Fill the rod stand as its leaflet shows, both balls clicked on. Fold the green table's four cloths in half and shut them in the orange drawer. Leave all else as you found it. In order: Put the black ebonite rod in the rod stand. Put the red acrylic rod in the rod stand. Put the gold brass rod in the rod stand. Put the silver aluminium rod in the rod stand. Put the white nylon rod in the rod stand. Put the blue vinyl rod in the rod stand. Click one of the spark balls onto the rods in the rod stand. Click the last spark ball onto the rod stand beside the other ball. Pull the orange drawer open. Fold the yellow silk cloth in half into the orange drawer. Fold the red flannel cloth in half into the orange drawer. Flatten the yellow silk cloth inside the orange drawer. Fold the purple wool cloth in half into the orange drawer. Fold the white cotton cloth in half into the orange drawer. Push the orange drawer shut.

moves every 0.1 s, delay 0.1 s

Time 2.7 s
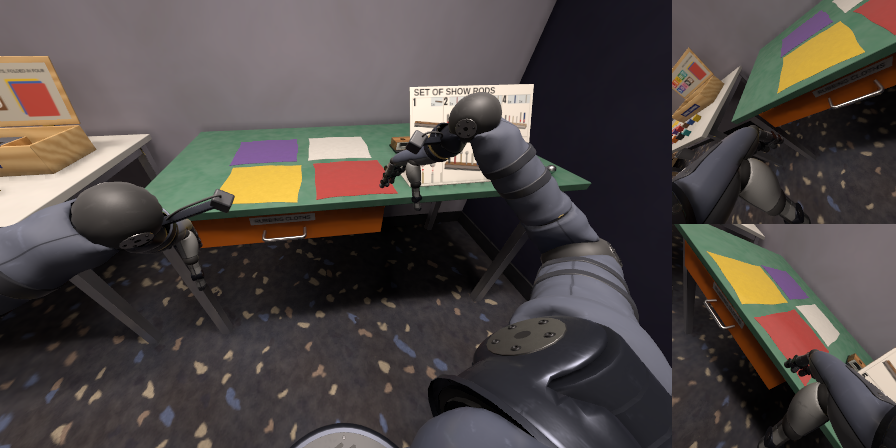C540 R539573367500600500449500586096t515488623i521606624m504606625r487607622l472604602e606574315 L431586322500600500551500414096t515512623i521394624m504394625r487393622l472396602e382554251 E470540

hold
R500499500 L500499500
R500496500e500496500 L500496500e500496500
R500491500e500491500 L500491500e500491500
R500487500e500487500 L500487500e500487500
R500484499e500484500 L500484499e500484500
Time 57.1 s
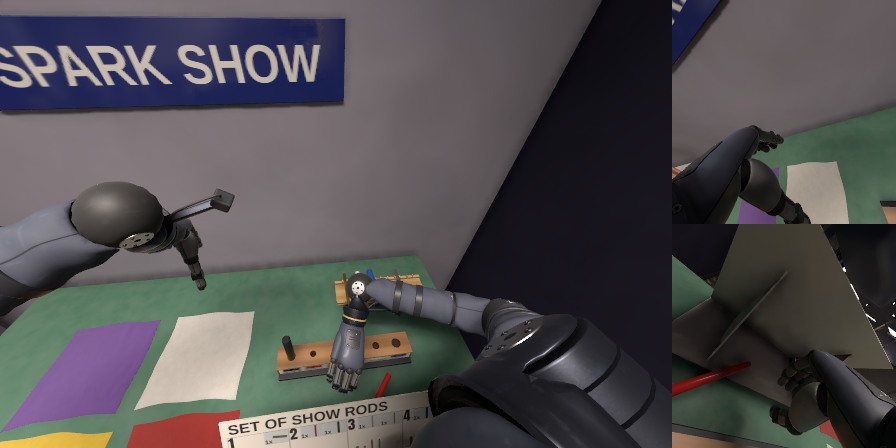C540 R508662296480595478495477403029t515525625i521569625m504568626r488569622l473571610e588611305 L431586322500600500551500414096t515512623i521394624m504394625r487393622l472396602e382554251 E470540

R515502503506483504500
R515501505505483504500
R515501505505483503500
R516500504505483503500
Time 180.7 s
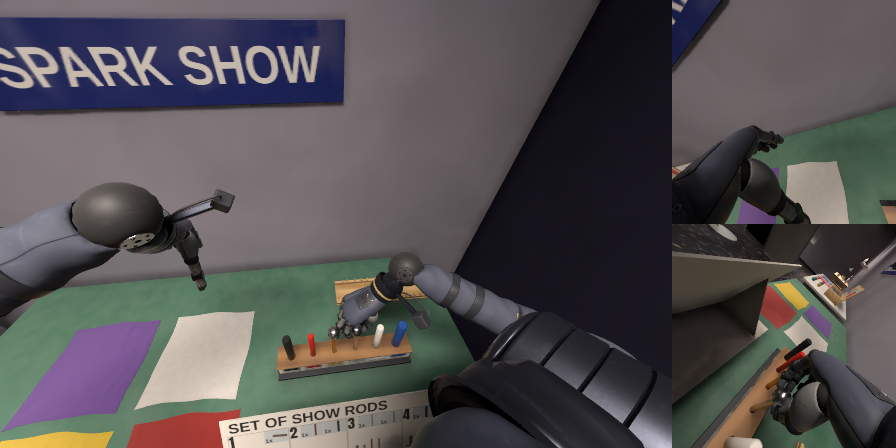C540 R514644316500600500404500470021t515528624i521563625m504566625r487559622l472560609e605606289 L431586323500600500551500414096t515512623i521394624m504394625r487393622l472396602e382554251 E470540

hold
hold
R502505501t502520494i500489497m501494499
R502501501t501518495i500490497
R501497501t501517496i500491498
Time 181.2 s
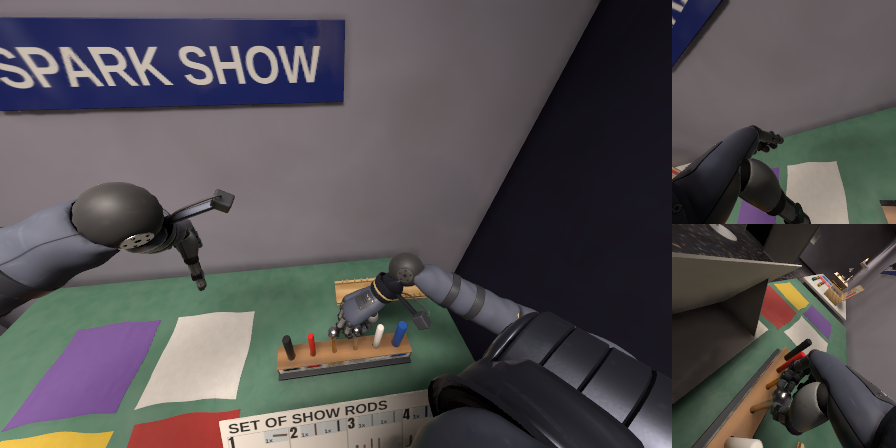C540 R514644316500600500404500470021t515528624i521563625m504566625r487559622l472560609e605606289 L431586323500600500551500414096t515512623i521394624m504394625r487393622l472396602e382554251 E470540

R501494501t501515496
R500491500t501512497i499492498m500495498
R500490499t501510498i499494498
R500490499m500495499
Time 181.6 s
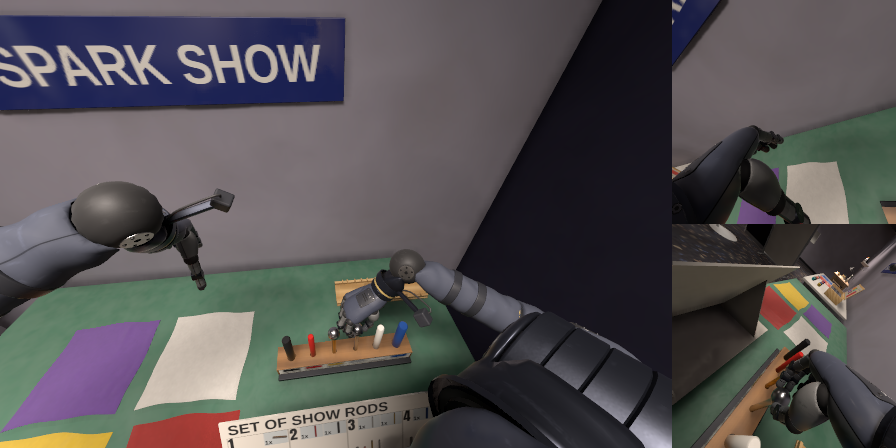C540 R515642316501600500404500470022t515528624i522564626m504567626r487559622l472560609e605605290 L431586322500600500551500414096t515512623i521394624m504394625r487393622l472396602e382554251 E470540

R500492500m500496499
R500495501
hold
hold
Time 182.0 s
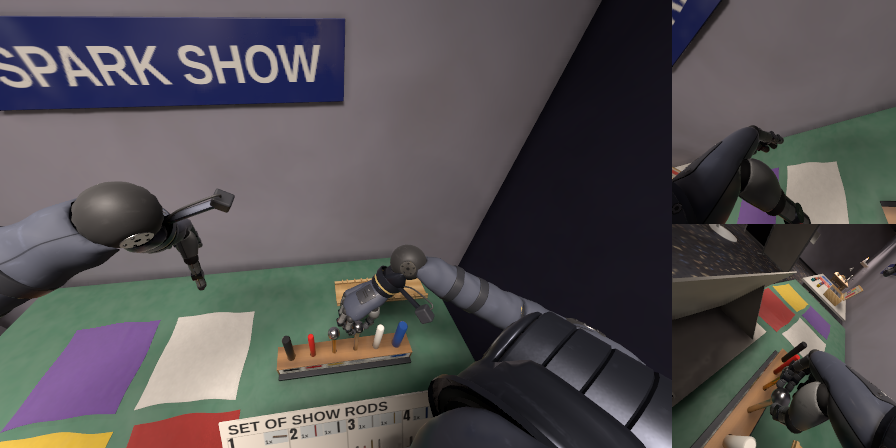C540 R515639316501600500404501470022t516528625i521564626m504566626r487559622l472560609e606604291 L431586322500600500551500414096t515512623i521394624m504394625r487393622l472396602e382554251 E470540

hold
R500505499t501513496i499493498m501495498
R500511499t501514496i499492498
R500514499
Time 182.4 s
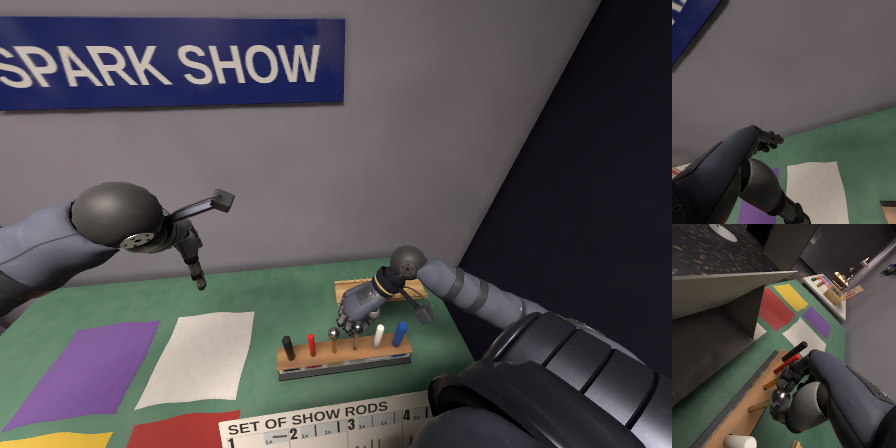C540 R515640316501600500404501470022t516528624i521564626m504566625r487559622l472560609e606604291 L431586322500600500551500414096t515512623i521394624m504394625r487393622l472396602e382554251 E470540

R500512500i500492498
R500507499
hold
R500502500
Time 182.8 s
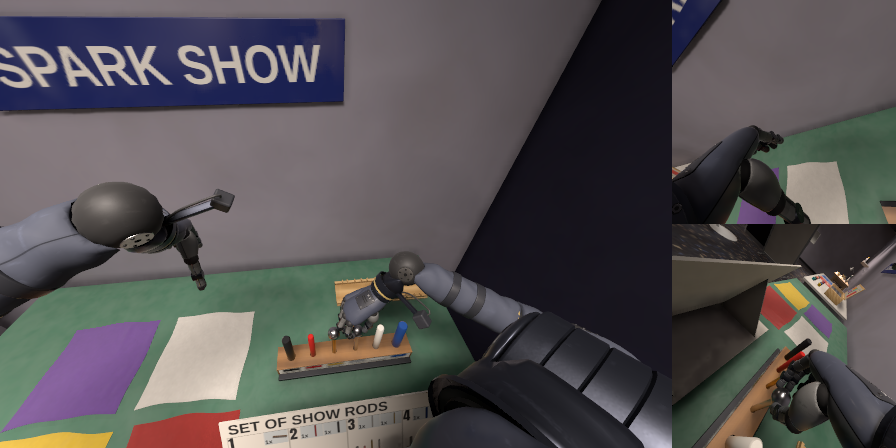C540 R515644315500600500404500470022t516528624i521564626m504566625r487559622l472560609e605605289 L431586322500600500551500414096t515512623i521394624m504394625r487393622l472396602e382554251 E470540

hold
Rt501510498i499494499m500496499
Rt500503499i500498499m500499499
R501501500t500499500i500501500m500501500r500501500l500501500
Rt500498500i500502500m500502500r500503500l500503500
Rt500497500i500503500m500503500r500504500l500504500
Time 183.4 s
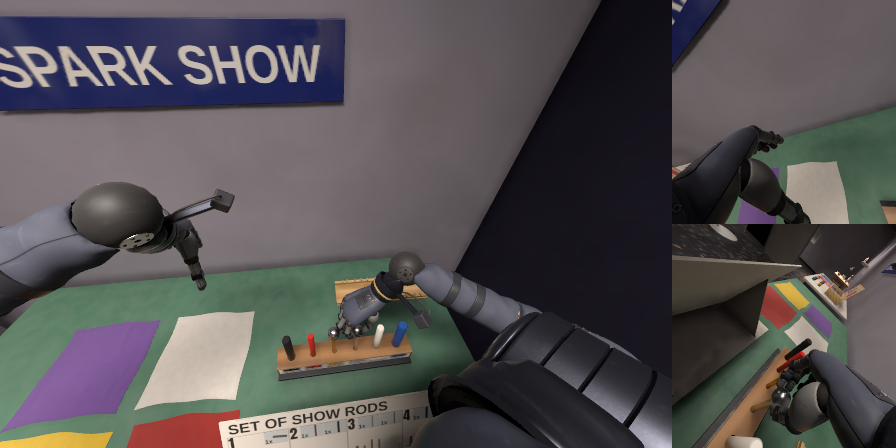C540 R515644316500600500404500470025t516527624i521565626m504568625r487559622l472561609e605605289 L431586322500600500551500414096t515512623i521394624m504394625r487393622l472396602e382554251 E470540

Rt500496500i500504500m500504500r500505500l500505500
Rt500492500i500510500m500508500r500515500l500511501
Rt500494500i500508500m500505500r500513500l500512500
Rl500510500
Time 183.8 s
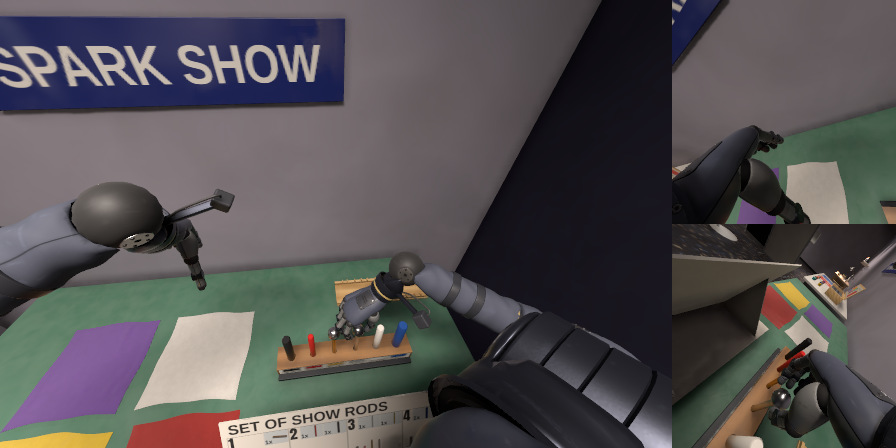C540 R515644315501600500404501470038t515520624i521573626m504574625r487571622l472571610e605605289 L431586322500600500551500414096t515512623i521394624m504394625r487393622l472396602e382554251 E470540

hold
hold
hold
hold
Rl501500500
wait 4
R500489500
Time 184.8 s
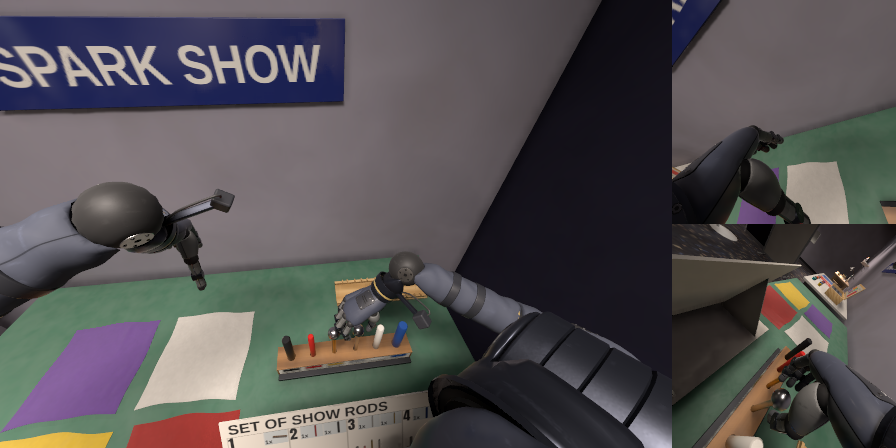C540 R515644315501600500404501470042t515518624i521575626m504575625r487576622l473578610e605605289 L431586322500600500551500414096t515512623i521394624m504394625r487393622l472396602e382554251 E470540

R500477500e500496507
R503467502
R507462505
R513461510
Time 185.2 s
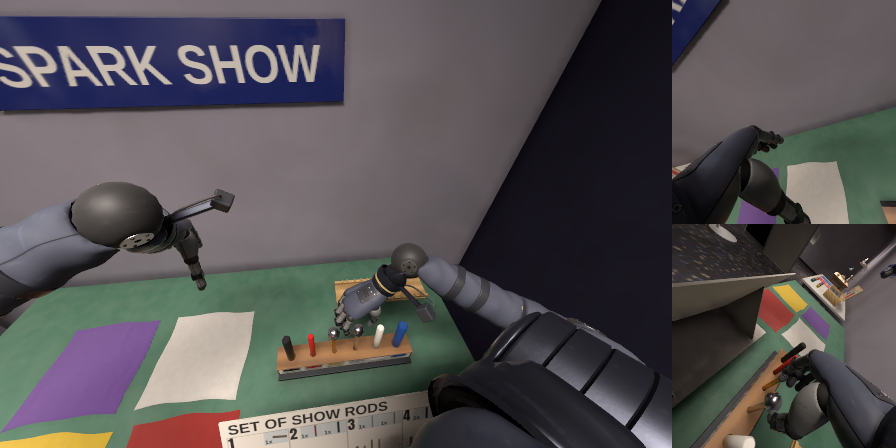C540 R515635316500600500404500470042t515518624i521575626m504575625r487576622l473578610e606603292 L431586322500600500551500414096t515512623i521394624m504394625r487393622l472396602e382554251 E470540

R517463513
R519466514
R518470513e505488505
R514476510
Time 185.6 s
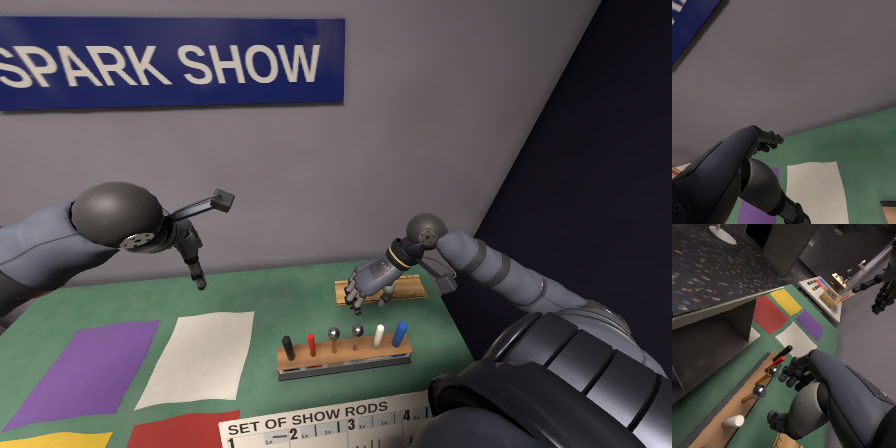C540 R522619321500600500404500470042t515518624i521575626m504575625r487576622l473578610e610595296 L431586322500600500551500414096t515512623i521394624m504394625r487393622l472396602e382554251 E470540

R510482508
R505491504
hold
R500500500
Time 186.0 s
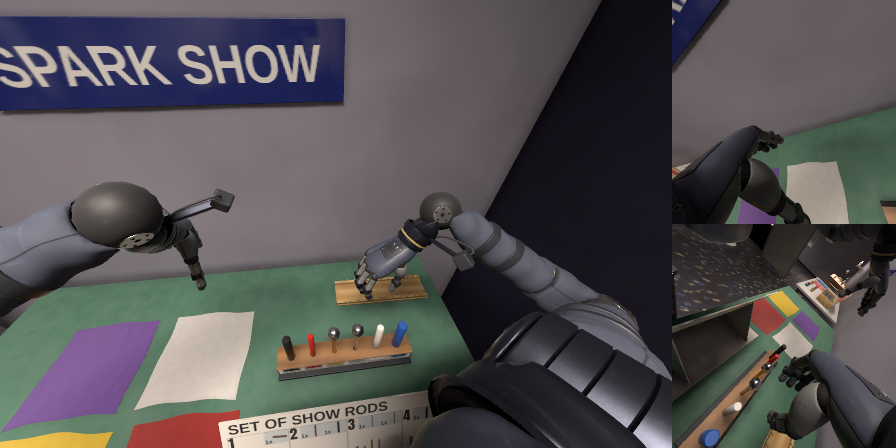C540 R526612324500600500404500470042t515518624i521575626m504575625r487576622l473578610e611592297 L431586322500600500551500414096t515512623i521394624m504394625r487393622l472396602e382554251 E470540

hold
R499499500
R497497503500504500500
R494493506500508500500
R492490509500512500500
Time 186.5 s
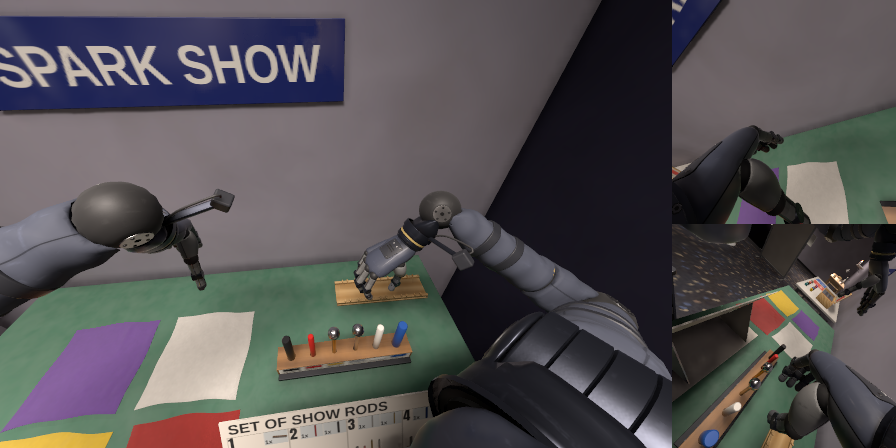C540 R526611325501600500404500473042t515518624i521575626m504575625r487576622l473578610e611592298 L431586322500600500551500414096t515512623i521394624m504394625r487393622l472396602e382554251 E470540

R490488510500514500500
R489487511500515500500
R488486511500516500500
R488486512500516501500
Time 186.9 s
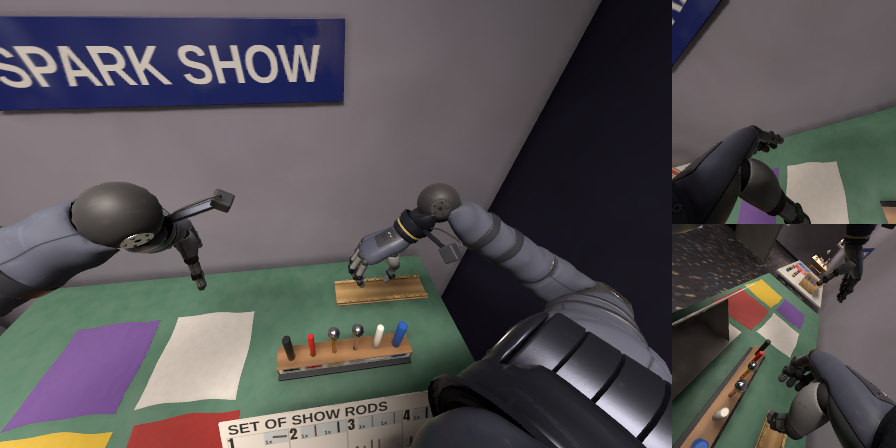C540 R522606329501600499400501492042t515518624i521575626m504575625r487576622l473578610e610588302 L431586322500600500551500414096t515512623i521394624m504394625r487393622l472396602e382554251 E470540

R489486512500516501500
R489487511501515500500
R489487511501515500500
R488486512500516500500
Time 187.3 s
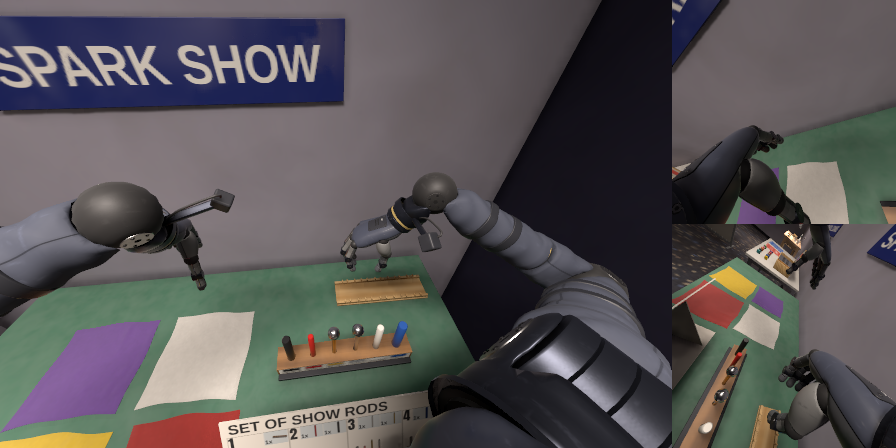C540 R517600334501600499401501515042t515518624i521575626m504575625r487576622l473578610e609583307 L431586322500600500551500414096t515512623i521394624m504394625r487393622l472396602e382554251 E470540

R488486512500516500500
R489487512501516500500
R489487511501515501500
R489487511500515501500
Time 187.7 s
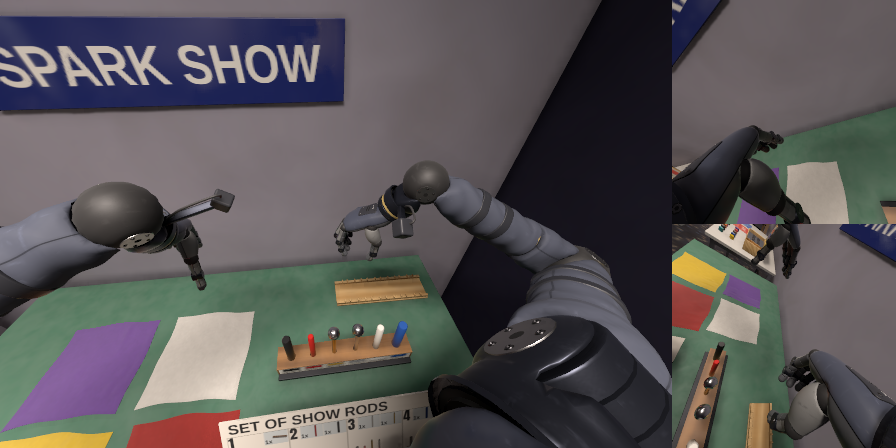C540 R512595339501600500407501538042t515518624i521575626m504575625r487576622l473578610e605580314 L431586322500600500551500414096t515512623i521394624m504394625r487393622l472396602e382554251 E470540

R488487511500515500500
R489487510500515500500
R490488510500514500500
R492490508500511500500
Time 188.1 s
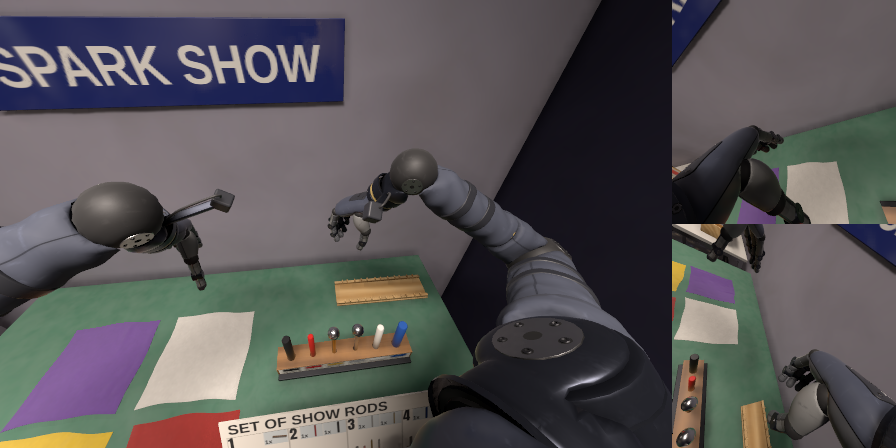C540 R507589344500600500418500558042t515518624i521575626m504575625r487576622l473578610e596582322 L431586322500600500551500414096t515512623i521394624m504394625r487393622l472396602e382554251 E470540

R494493505501507500500
R497497502501504500500
R500499500
hold
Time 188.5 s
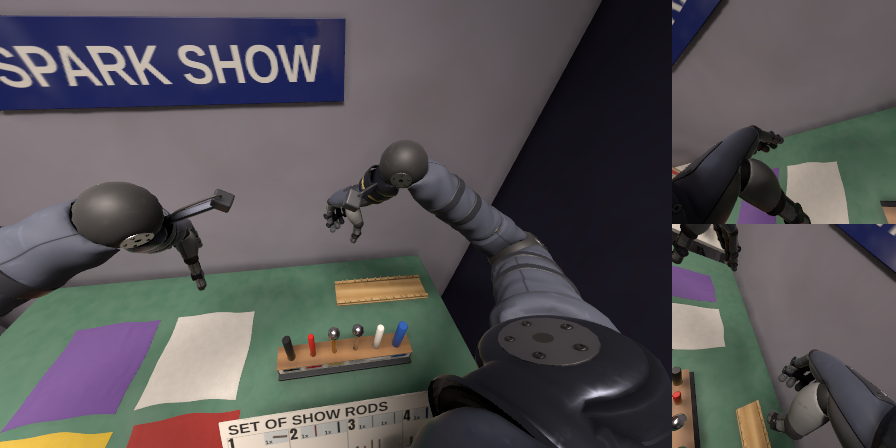C540 R505586346500600500426500567042t515518624i521575626m504575625r487576622l473578610e590582326 L431586322500600500551500414096t515512623i521394624m504394625r487393622l472396602e382554251 E470540

hold
hold
B495500500
B486500500
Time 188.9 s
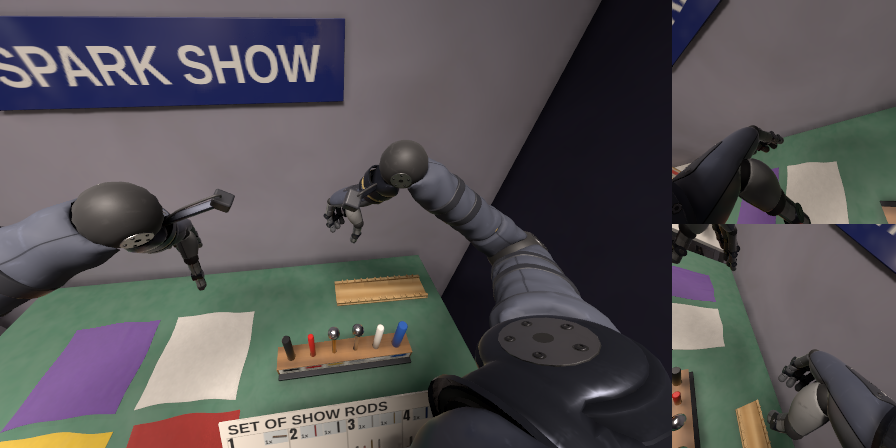C540 R505586346500600500426500567042t515518624i521575626m504575625r487576622l473578610e590582326 L431586322500600500551500414096t515512623i521394624m504394625r487393622l472396602e382554251 E470540

B476500500
B467500500
B458500500
B450500501
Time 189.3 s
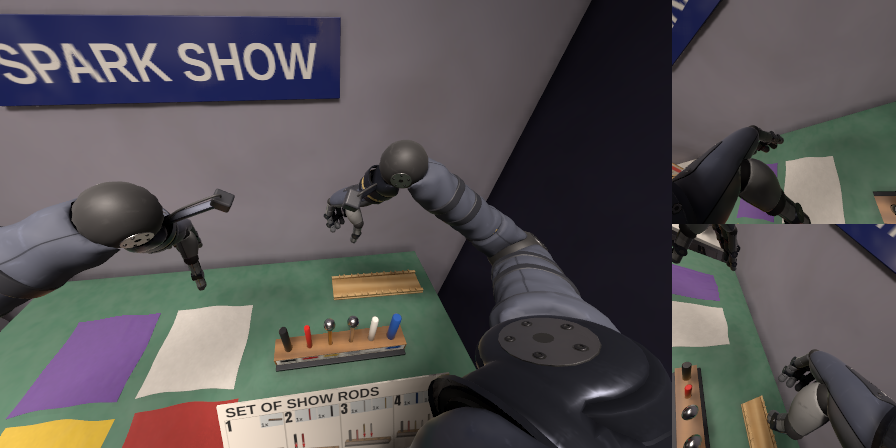C540 R505586346500600500426500567042t515518624i521575626m504575625r487576622l473578610e590582325 L431586322500600499551499414096t515512623i521394624m504394625r487393622l472396602e383554250 E470540

B444500501
B438500501
B434500501
B431500502
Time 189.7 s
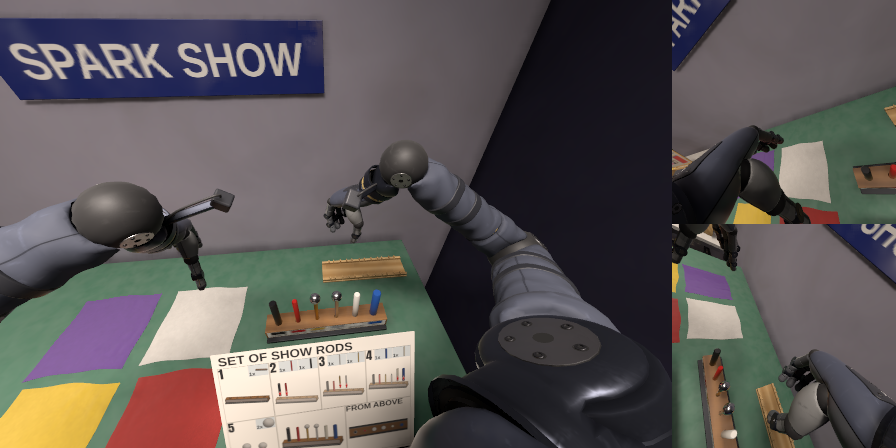C540 R505586346500600500426500567042t515518624i521575626m504575625r487576622l473578610e590582325 L431586322500600499551500414096t515512623i521394624m504394625r487393622l472396602e383554250 E470540

B430500502
B430500502
B432500502
R499500501 B436500502
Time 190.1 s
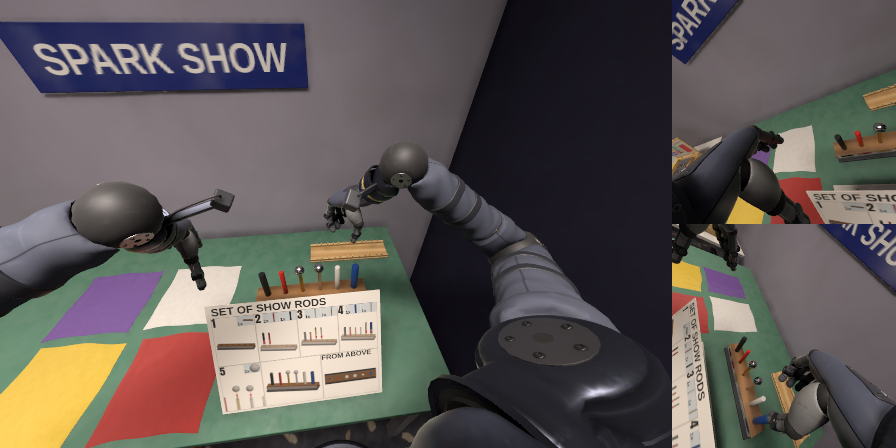C540 R505586346500600500426500567042t515518624i521575626m504575625r487576622l473578610e590582326 L431586323500600500551500414096t515512623i521394624m504394625r487393622l472396602e382554251 E470540

B440500502
B446500502
B453500502
B461500501
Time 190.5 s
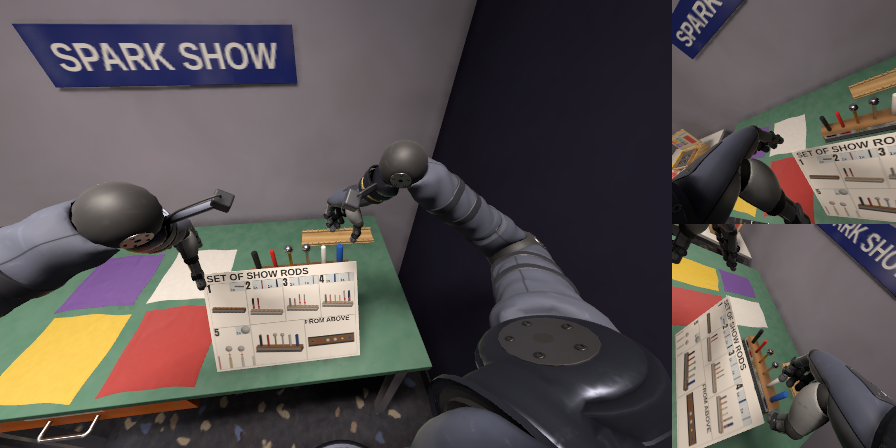C540 R505586346500600500426500567042t515518624i521575626m504575625r487576622l473578610e589582326 L431586323500600500551500414096t515512623i521394624m504394625r487393622l472396602e382554251 E470540

B470500500
B479500500
B489500500
B497500503
